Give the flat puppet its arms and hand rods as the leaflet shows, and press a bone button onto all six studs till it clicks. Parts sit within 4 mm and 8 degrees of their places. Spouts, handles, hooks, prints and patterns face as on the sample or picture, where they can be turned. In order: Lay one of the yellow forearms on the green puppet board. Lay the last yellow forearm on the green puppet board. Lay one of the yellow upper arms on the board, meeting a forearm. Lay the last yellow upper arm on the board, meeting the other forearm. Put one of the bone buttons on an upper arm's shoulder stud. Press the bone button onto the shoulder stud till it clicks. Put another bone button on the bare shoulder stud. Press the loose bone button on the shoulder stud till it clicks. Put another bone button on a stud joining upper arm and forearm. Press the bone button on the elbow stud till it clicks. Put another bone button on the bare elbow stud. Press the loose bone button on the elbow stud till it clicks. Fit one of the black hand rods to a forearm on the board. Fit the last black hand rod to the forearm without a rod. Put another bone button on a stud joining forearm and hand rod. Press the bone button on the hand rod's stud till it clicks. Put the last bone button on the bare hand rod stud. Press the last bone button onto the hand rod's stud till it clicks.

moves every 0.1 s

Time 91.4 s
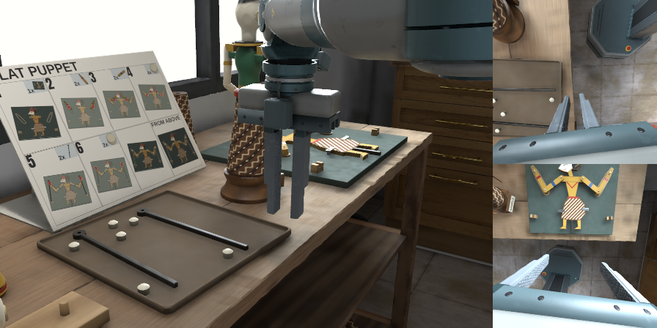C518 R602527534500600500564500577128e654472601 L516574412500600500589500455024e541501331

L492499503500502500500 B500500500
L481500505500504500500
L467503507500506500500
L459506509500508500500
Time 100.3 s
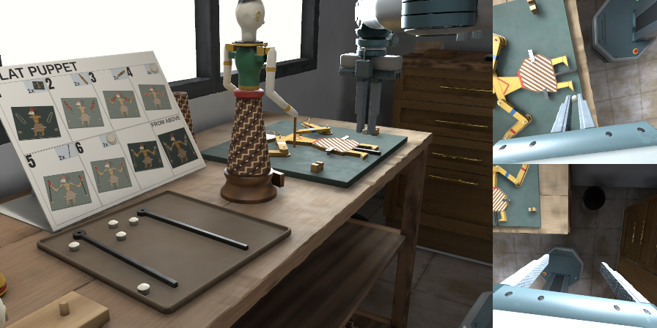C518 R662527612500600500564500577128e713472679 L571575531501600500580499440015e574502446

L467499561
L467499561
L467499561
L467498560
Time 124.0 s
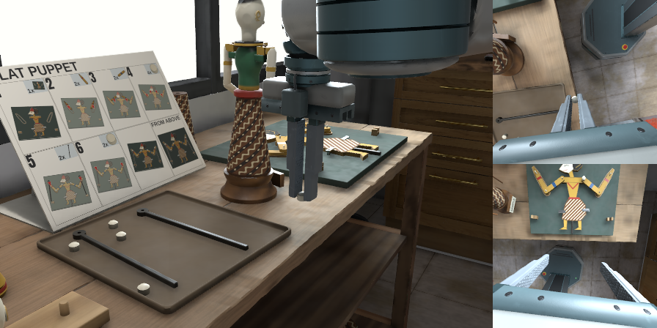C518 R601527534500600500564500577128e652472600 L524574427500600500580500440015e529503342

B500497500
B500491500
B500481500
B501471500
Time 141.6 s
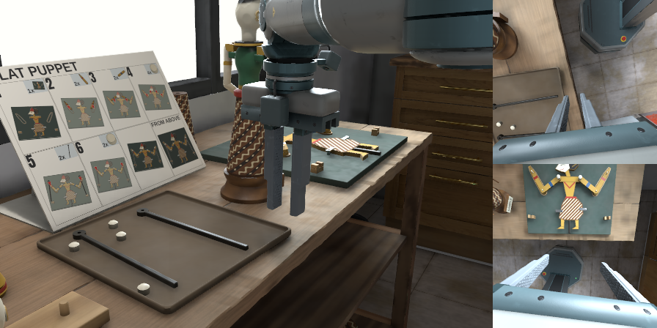C518 R603527537500600500565500576128e655472602 L517574415500600500579500439028e541500333

hold
hold
hold
hold
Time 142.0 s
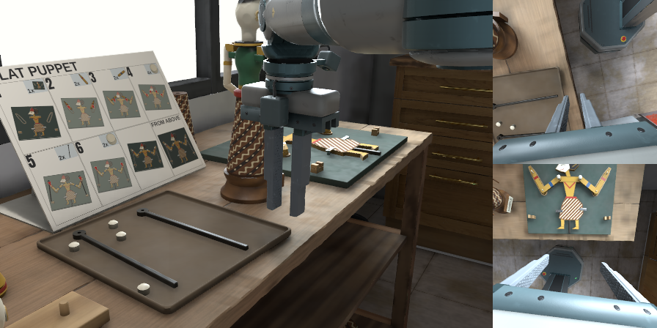C518 R603527537500600500565500576128e655472602 L517574414500600500579500439028e541500333

hold
L488499503
L474499507
L457499512
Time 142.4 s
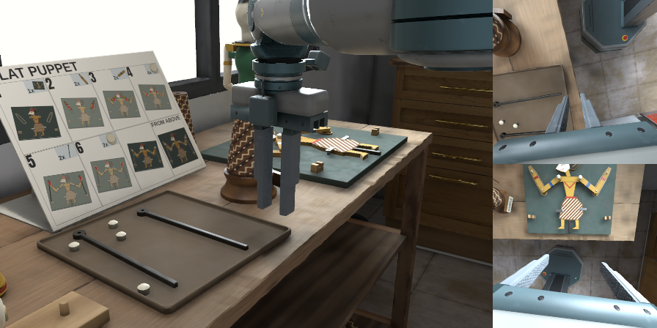C518 R603527536500600500565500576128e655472602 L511575416500600501579500439028e539501334

L445500516
L438500518
L436501518
L435501518
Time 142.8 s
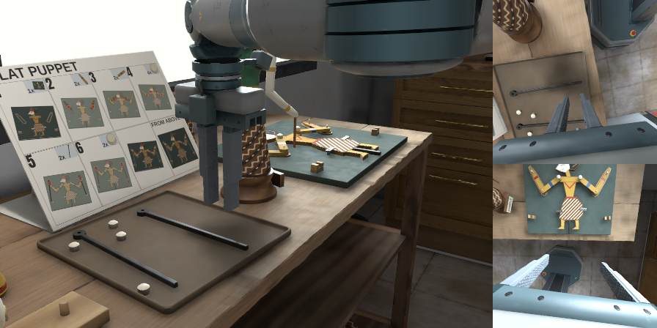C518 R603527537500600500565500576128e655472602 L493575421501600500579500439028e530503344

L435502518
L435503518e471507542
L435505518500499501500e473505543
L437508517
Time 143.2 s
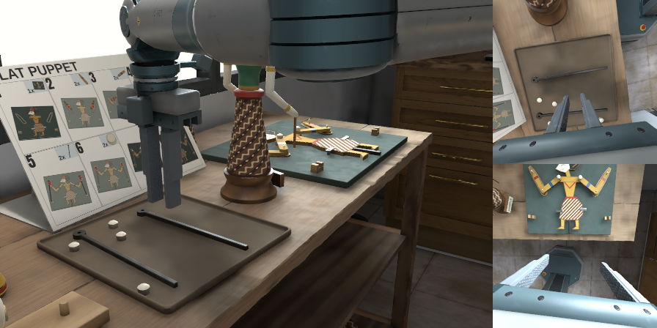C518 R603527537500600500565500576128e655472602 L468577427501600501580499439028e521505357

L441512516
L454515512
L468517509
L483515504
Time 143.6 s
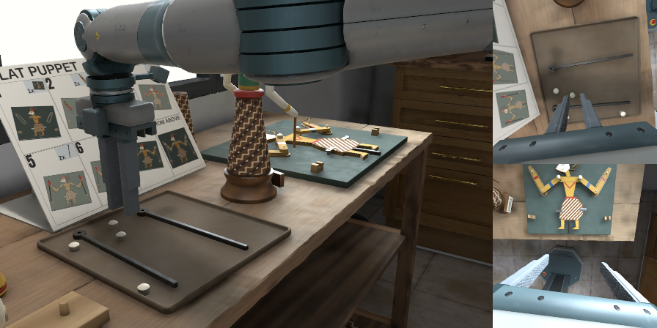C518 R603527537500600500565500576128e655472602 L453582431501600501580499440028e514508370

L493512502
L498508500
L500504500
L501502500500500501500
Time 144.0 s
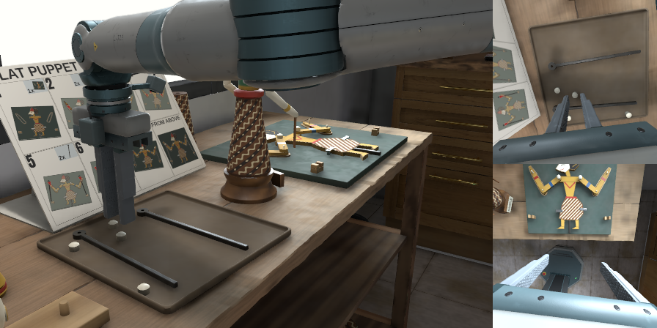C518 R603527536500600500565500576128e655472602 L452586431500600500580500440028e513510372

hold
hold
hold
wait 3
L501504500
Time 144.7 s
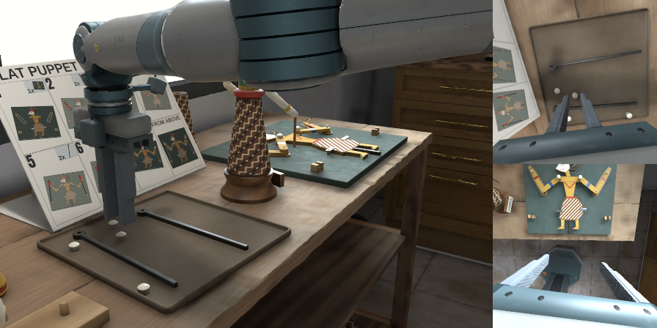C518 R603527537500600500565500576128e655472602 L452586431500600501580500440028e513510372

L501509500
L501515500
L501517500
L501514500
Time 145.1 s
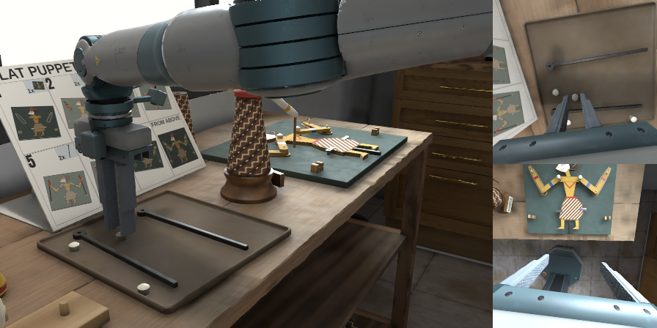C518 R603527537500600500565500576128e655472602 L452591431500600500580500440028e513511372

L501510500
hold
L502502500
hold
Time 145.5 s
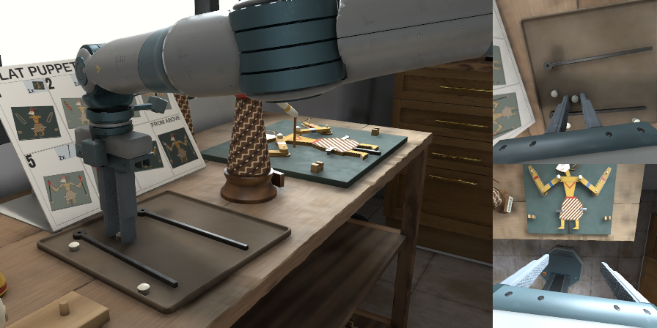C518 R603527536500600500565500576128e655472602 L452594431500600500580500440028e513512373

hold
hold
L501498500500500500472
hold
hold
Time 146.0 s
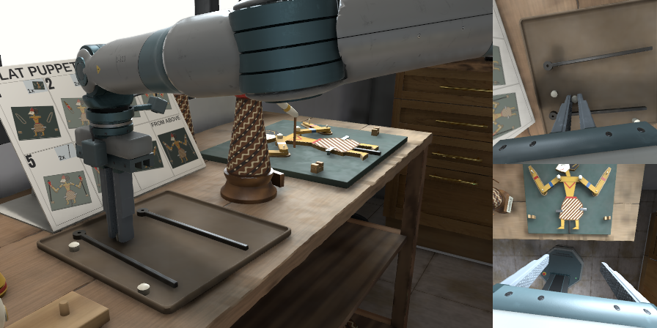C518 R603527537500600500565500576128e655472602 L452594431500600500580500440015e513513373

hold
L501494500
L501487500
L504474499
L510461498e502485492
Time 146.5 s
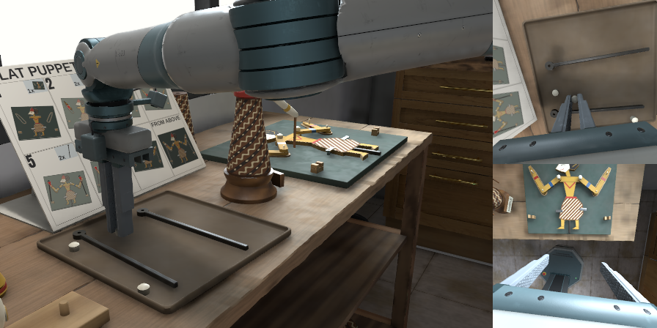C518 R603527537500600500565500576128e655472602 L452591431500600501580500440015e513511372

L522455494e507482481
L537457490
L551468486
L560480484
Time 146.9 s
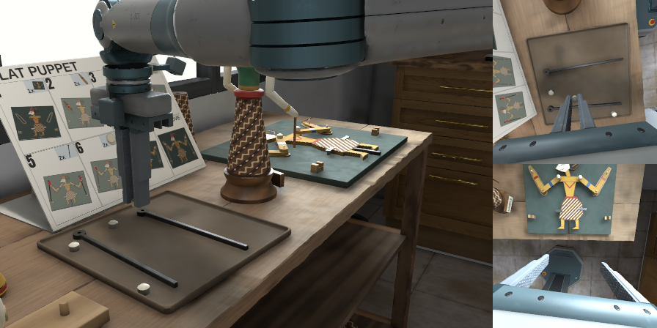C518 R603527537500600500565500576128e655472602 L460578429499600501580501440015e517506363

L566490482
L568496482
L568498482
L568499482
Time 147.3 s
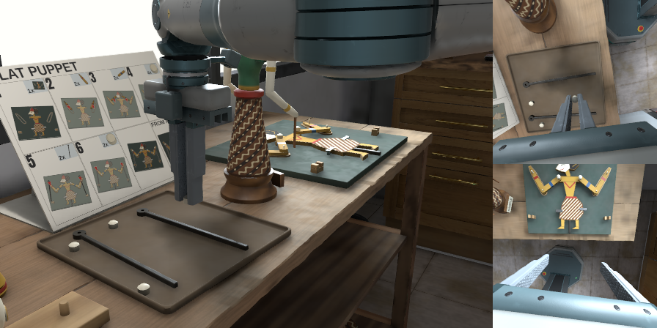C518 R603527536500600500565500576128e655472602 L481574423499600500580501440015e527504348

L568499482
L568500482
L564499483
L558499485
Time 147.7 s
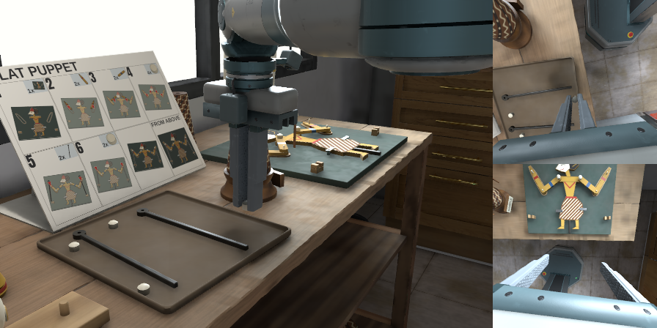C518 R603527536500600500565500576128e655472602 L506574417499600500580501440015e536501337

L544500489
L526500494
hold
hold
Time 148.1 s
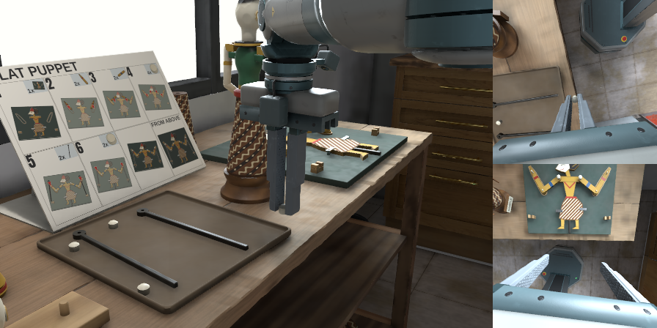C518 R603527536500600500565500576128e655472602 L516574414500600501580501440015e541500333

L502499500
hold
hold
B500495500
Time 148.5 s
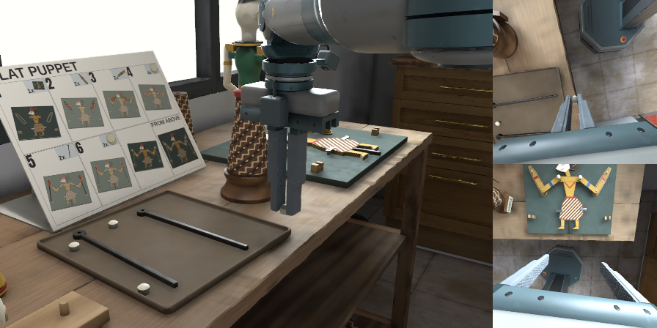C518 R603527536500600500565500576128e655472602 L517574414500600501580500440015e541500333

B500486500
B501476500
L503497502499500501500 B501466500
B502457499
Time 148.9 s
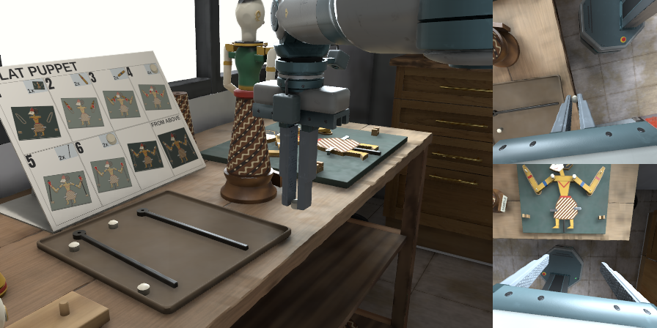C518 R609527544500600500565500576128e662472610 L523575421500600501580500440015e547500340

B502450499
B502445499
B502440500
B502436500
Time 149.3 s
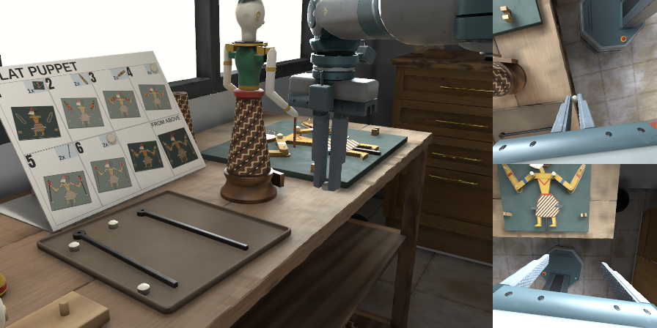C518 R624527563500600500565500576128e677472629 L537574441500600500580500440015e562500359

B502433499
B502432499
B502433499
B502436499
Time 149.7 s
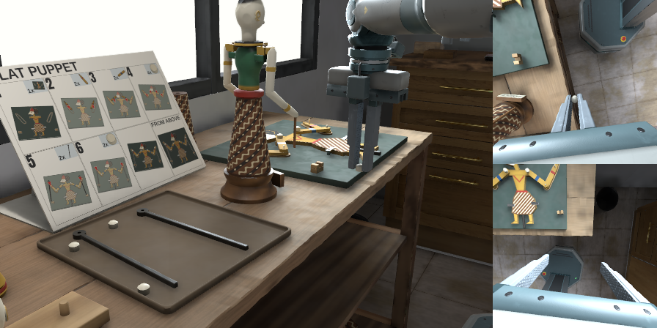C518 R643527587500600500565500576128e695472652 L556574464500600500580500439015e580500383

B502440499
B502445500
B502452500
B501459500
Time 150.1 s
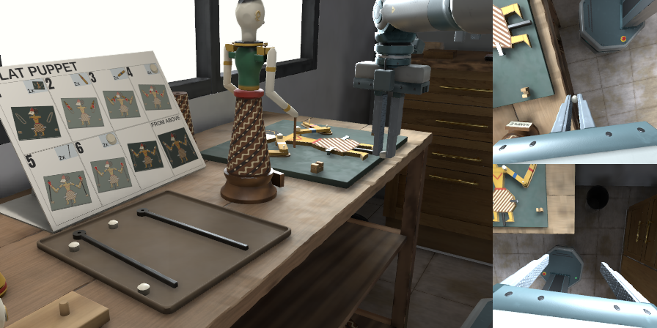C518 R657527604500600500565500576128e711472671 L570574482500600500580500439015e595500402

B501467499
B501476500
B500486500
hold
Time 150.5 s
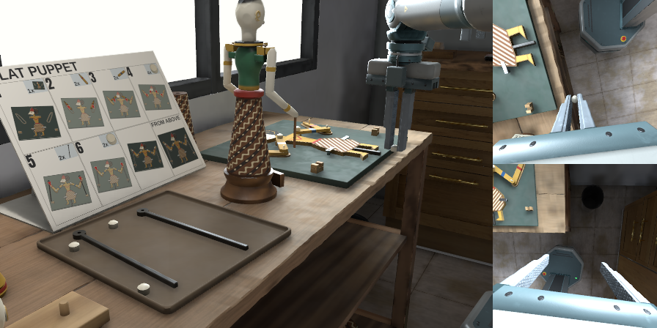C518 R666527614500600500565500576128e718472680 L579574492500600500579500439015e602500411

hold
hold
hold
hold
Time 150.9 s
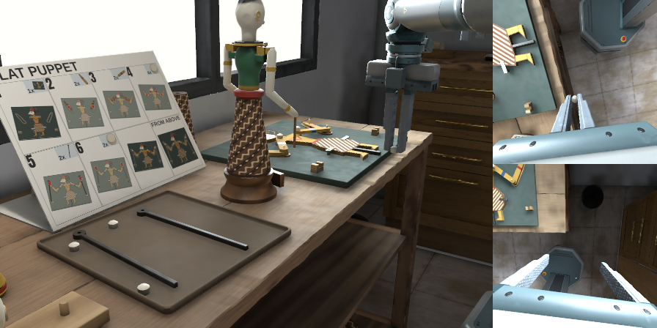C518 R665527614500600500565500576128e718472679 L578575492500600500579500439015e602500411

hold
hold
L501499500
hold
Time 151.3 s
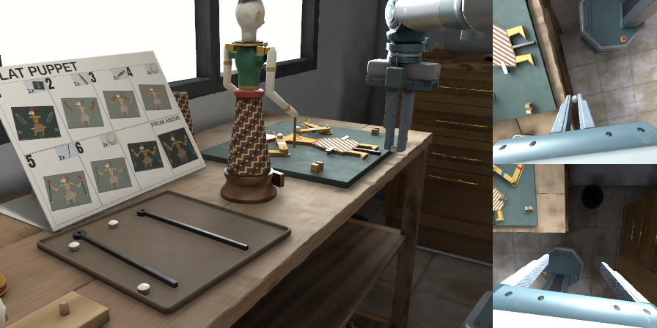C518 R666527614500600500565500576128e718472680 L579574492500600500579500439015e602500411

hold
hold
L499499513
L497499528
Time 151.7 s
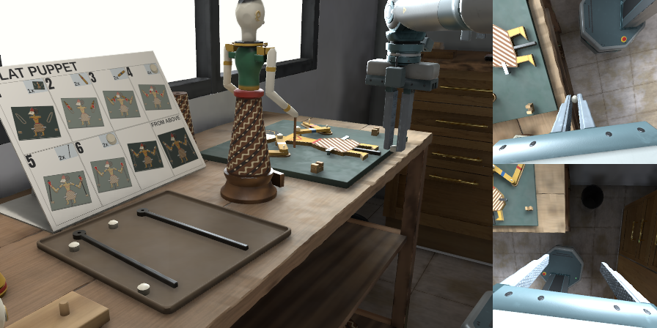C518 R666527614500600500565500576128e718472680 L578574494500600500579500439015e602500411

L493499545
L491499557
L490498564
L491498567
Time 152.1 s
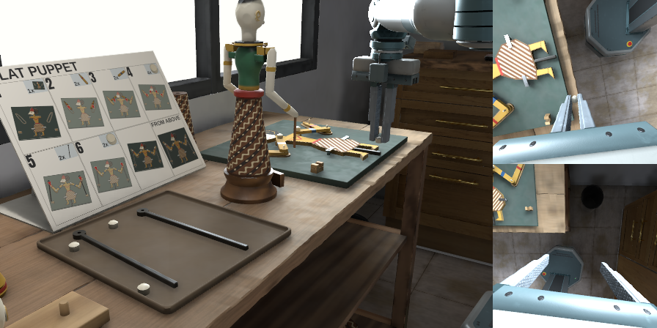C518 R666527614500600500565500576128e718472680 L575575510500600500579500439015e588505426

L491498568
L491499568e465511566
L490499568e469507568
L490499568
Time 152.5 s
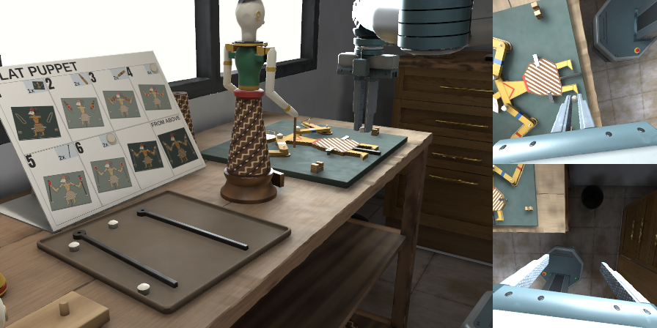C518 R666527614500600500565500576128e718472679 L571575536500600500579499439015e576509448

L490499568
L490498568
L490499568
L490499568
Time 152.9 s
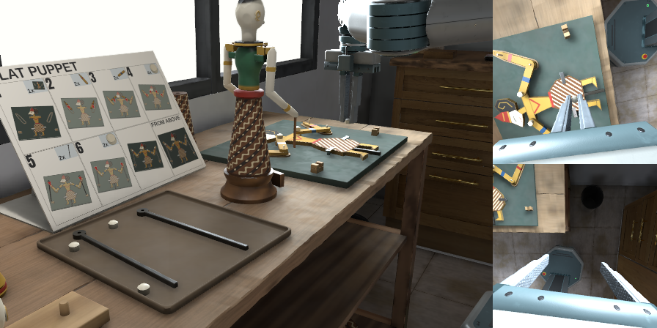C518 R666527614500600500565500576128e718472679 L567575559500600499579499439015e569511471

L490499568
L490499567
L491499565501499501500
L491499562e503497562
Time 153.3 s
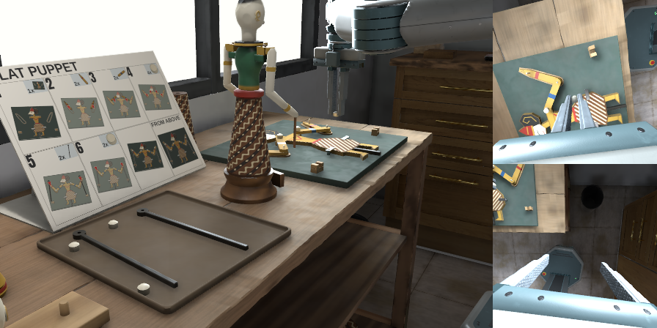C518 R666527614500600500565500576128e718472679 L563575581500600499580499440015e567512494

L493499551e505498552
L494500539e505499541
L496502522
L498505510
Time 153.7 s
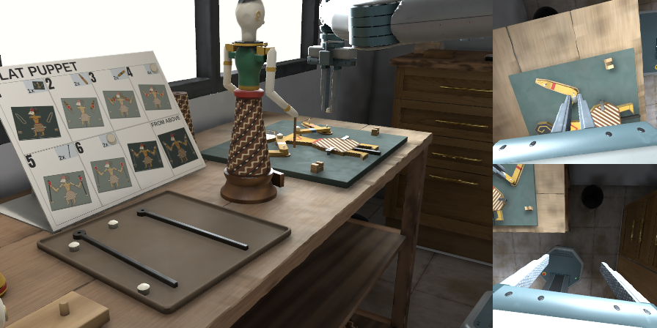C518 R666527614500600500565500576128e718472679 L561576594500600500580500440015e568512509

L500505503
L501504500
L501503499
hold
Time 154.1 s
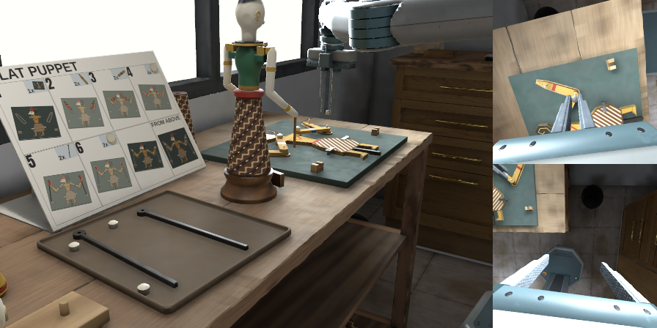C518 R666527614500600500565500576128e718472679 L561577594500600500580501440015e568513509

L501501499
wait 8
L500499499
hold
hold
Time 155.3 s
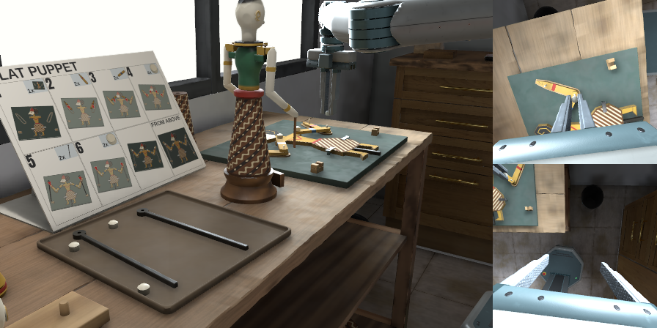C518 R666527614500600500565500576128e718472679 L561578594500600500580500440015e568513509

hold
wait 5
L500506499
L499513498
L499517498
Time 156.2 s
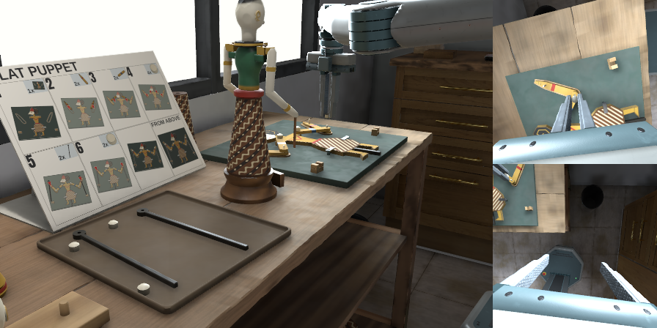C518 R666527614500600500565500576128e718472679 L561579594500600500580500440015e569514509

L500516498e502507502
L501514499e502505502
L501511500
L501510500
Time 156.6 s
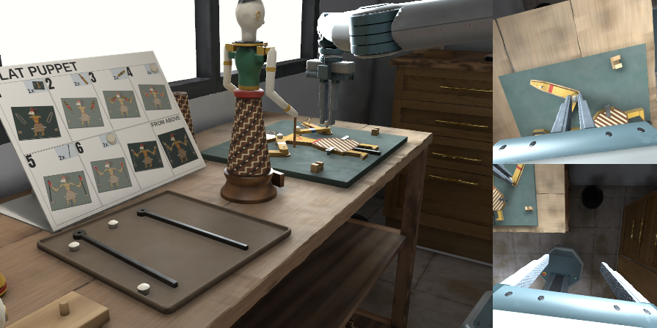C518 R666527614500600500565500576128e718471680 L560585594500600500580500440015e569516509

L501507500
L501504500
L501502499500500500510
L501502499500500500509
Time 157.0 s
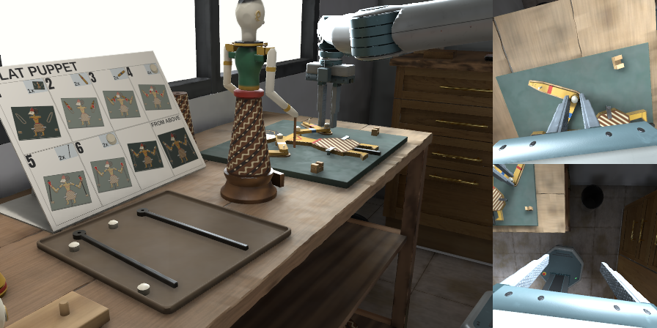C518 R666527614500600500565500576128e718471680 L560587594500600500580500440025e569517509

L500500500
L501492500
L501486500
L501486499
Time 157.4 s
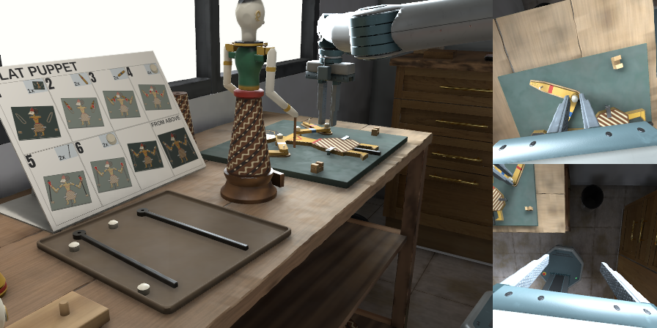C518 R666527614500600500565500576128e718471680 L560585594500600500580500440024e569516509

L501490499
hold
hold
hold
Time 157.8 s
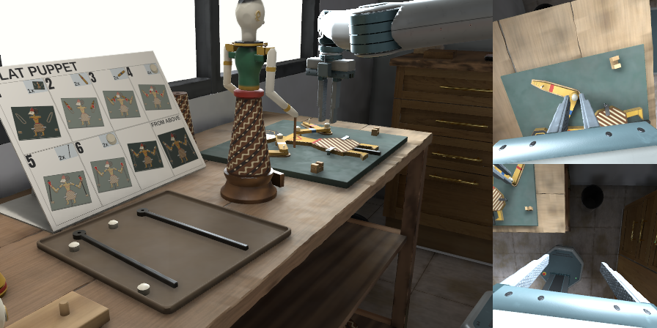C518 R666527614500600500565500576128e718471680 L560583594500600500580500440024e569515509

L501499500500500500476
hold
hold
hold
L501500499
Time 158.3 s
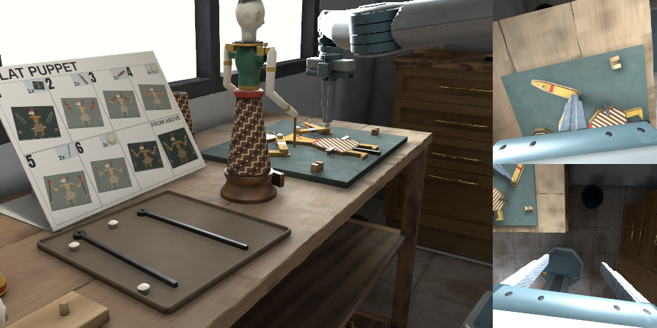C518 R666527614500600500565500576128e718471680 L560583594500600500580500440000e569515509

L501503499
L501507499
L500511499
L500514500
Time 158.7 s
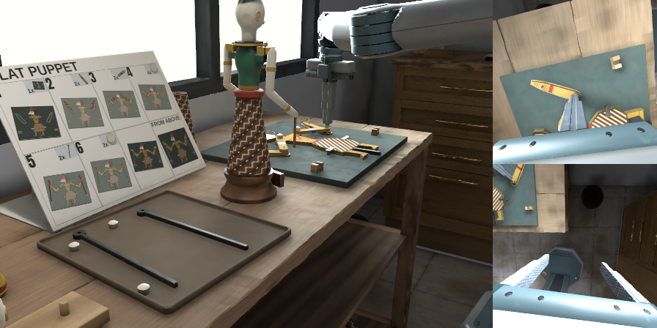C518 R666527614500600500565500576128e718471680 L560584594500600500580501440000e569516509

L500518500
L500520499
L500520500
hold
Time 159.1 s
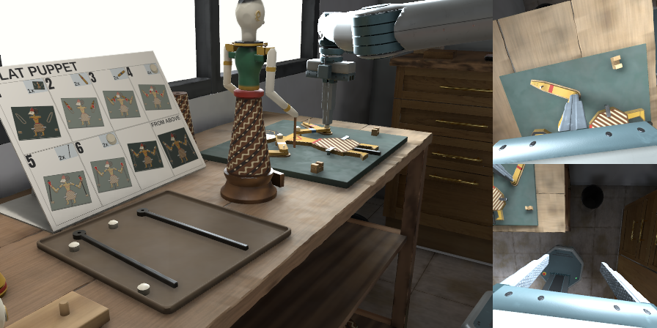C518 R666527614500600500565500576128e718472680 L560585594499600501580501440000e569517509

hold
L501509499
L501500499
L501498499
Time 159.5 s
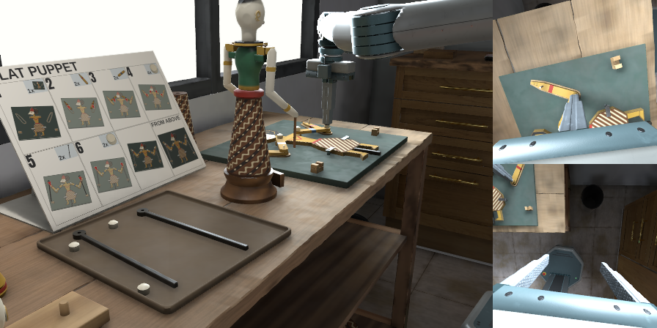C518 R666527614500600500565500576128e718472680 L560585594500600500580500440000e569516509

L501497499500501500524
hold
L501497500
hold
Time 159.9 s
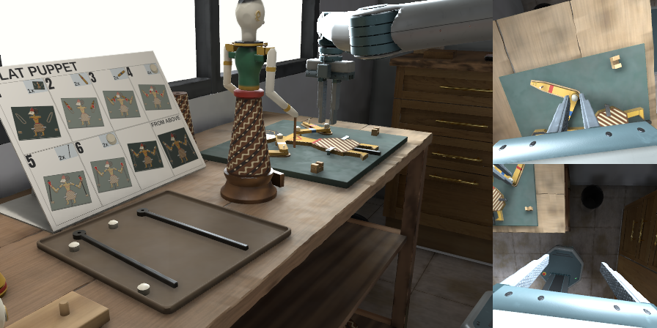C518 R666527614500600500565500576128e718471680 L560584594500600500580500439024e569516509

hold
L501504499
L501508499
L501508499
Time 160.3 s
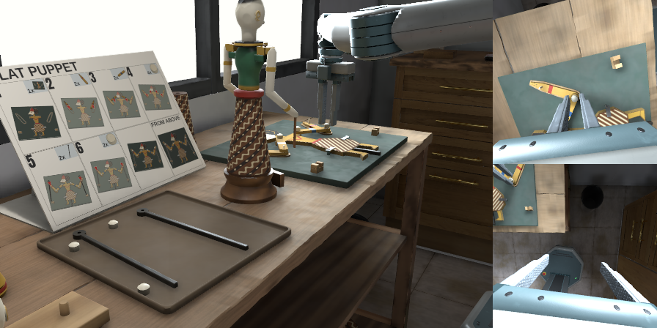C518 R666527614500600500565500576128e718471680 L561585594500600500579500439024e569517509

L500505500
hold
L501500500
hold
L501499499500500500476
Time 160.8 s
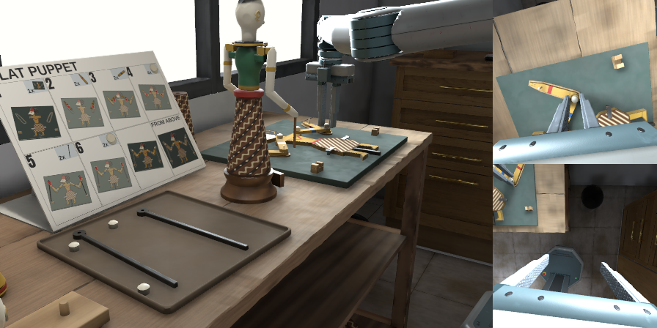C518 R666527614500600500565500576128e718471680 L560587594500600500579500439024e569517509

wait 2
L501499500
L501498500
L501497500
L501496500
